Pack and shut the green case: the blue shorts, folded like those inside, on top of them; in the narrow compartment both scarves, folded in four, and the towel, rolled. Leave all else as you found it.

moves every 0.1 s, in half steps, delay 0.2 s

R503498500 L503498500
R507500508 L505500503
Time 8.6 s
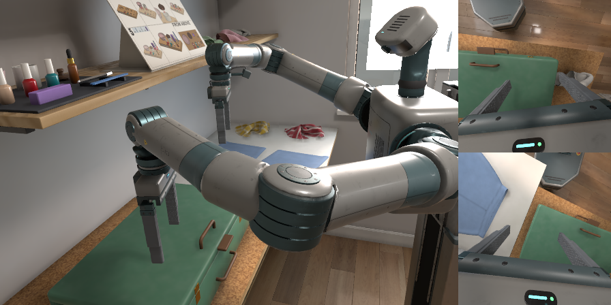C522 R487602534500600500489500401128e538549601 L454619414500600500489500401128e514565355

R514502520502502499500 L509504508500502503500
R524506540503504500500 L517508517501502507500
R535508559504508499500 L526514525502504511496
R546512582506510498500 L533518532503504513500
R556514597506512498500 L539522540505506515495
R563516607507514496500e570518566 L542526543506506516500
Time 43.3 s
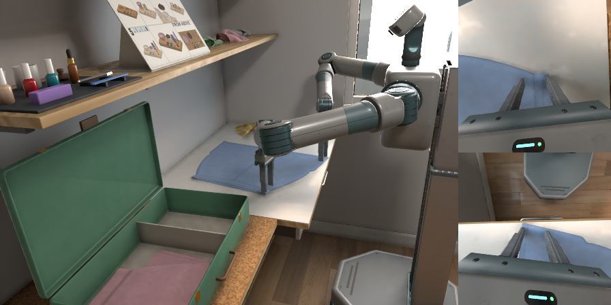C522 R604684656500600500447499415052e629578728 L527683586500600500447500415054e529595503

R503506500 L502506499
L502506499
R502504499 L502506499
R502504499 L503506500
R502506499 L503506500500500500497
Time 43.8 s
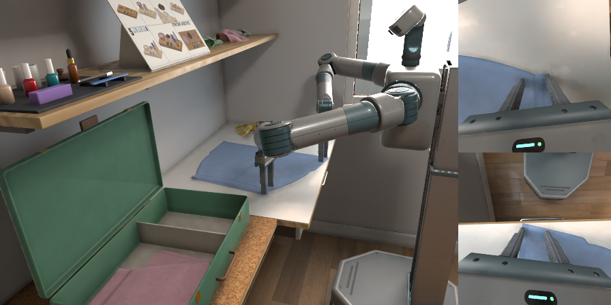C522 R605685656500600499447499415052e629579728 L527684586500600500447500415054e529596503

L503506500500500500509
L502506499
hold
hold
hold
hold
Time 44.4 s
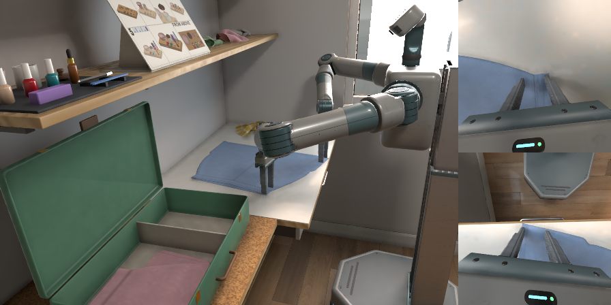C522 R605685656500600500447500415052e629579728 L527685586500600500447500415053e529597503

R502504499500500500493 L503504500500500500493
R499504496 L503504503
R498502494500500500494 L504504505500500500490
R496502493 L505504506
R496502493498500501493 L505502506500500500490
R496504493 L507502508
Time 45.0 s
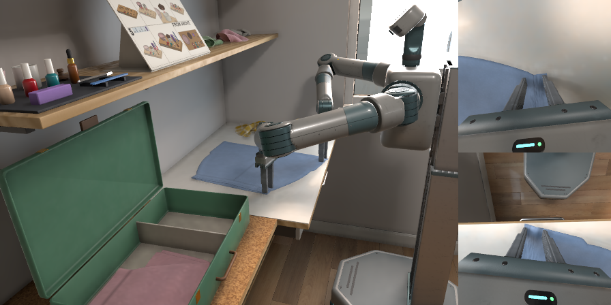C522 R604685656500600500447500415040e628579727 L528685586499600500447499415042e529597504

R498504491498500501493 L507504508502500499494
R498502491 L507504508
R498502491500500500493 L508504506502500499494
R498504491 L508504506
R496504493500500500494 L509504508500500500493
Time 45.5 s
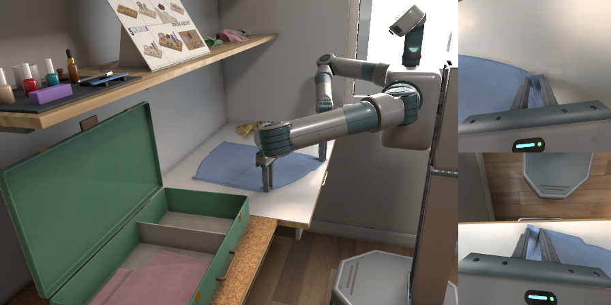C522 R604685655499600500447500415019e627580727 L528685587500600500447500415020e529597505

R496504493 L509502508
R496502493497500500495 L508504509500500500494
R496504493 L507504508
R498504491500502500495 L507504508502500499495
R498504491500502500495 L508504506502500499495
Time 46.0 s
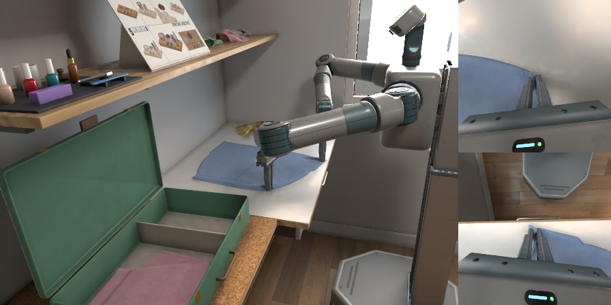C522 R603685653500600500448500415011e625580726 L529685589499600500447499415011e528597506

R498504491 L507504505502500499495
L505504503500500500495
R500502497
hold
hold
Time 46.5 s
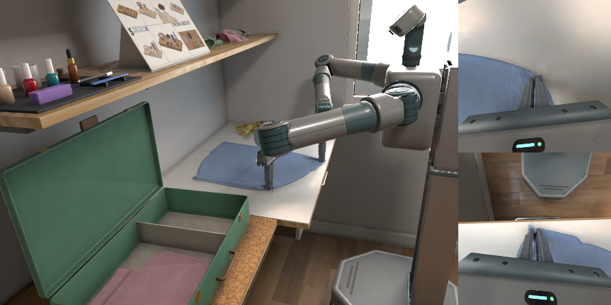C522 R602685652500600500447500415009e624580725 L530685590499600500447500415005e528598507

L503502500502500499490
hold
hold
hold
R500496500 L503498500
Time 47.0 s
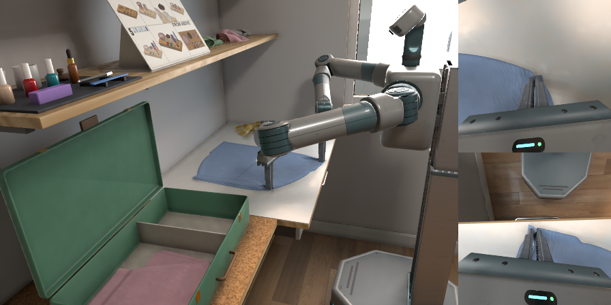C522 R602685652500600500447500415009e624580725 L530685590500600500447500415005e528598507

R499490498 L501494502
R496476501 L500484503
R494464502 L497476503
R494452505 L497466503
R494444505500498500500 L497462503
R494444505 L497462503
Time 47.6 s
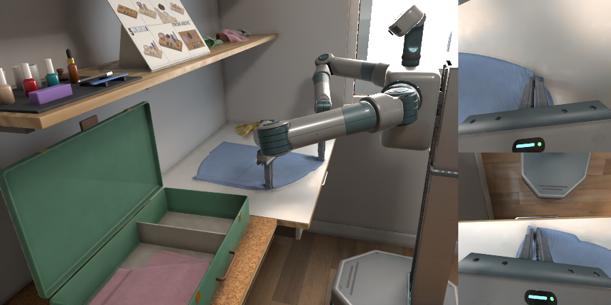C522 R601683652500600500447500415008e624578725 L530683590500600500447500415004e528597507

R494448505e511458501 L495464504
R495458504e511464504 L497470503
R497468503e508472503 L498476501
R498480501e505484503
Re501492502
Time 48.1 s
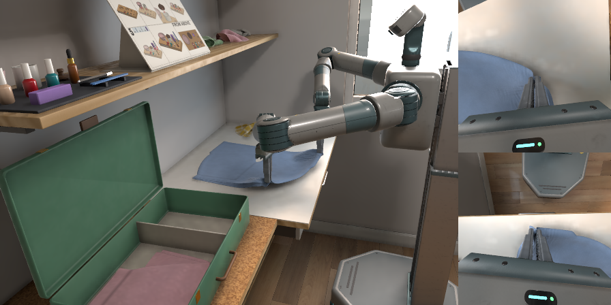C522 R600672653500600500447500415008e627570726 L529677591500600500447500415004e528593507

hold
hold
hold
hold
R500488500 L498492501
R495474504 L497484503
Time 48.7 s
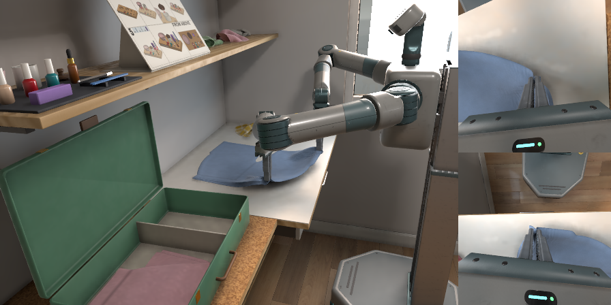C522 R599670654500600500448500415008e627568726 L528675591500600500447500415004e528592507

R488454508 L492472507
R482438513 L489464509
R475424516 L484456511
R469414522e530442501 L480452514
R461410525e530444501 L478450514
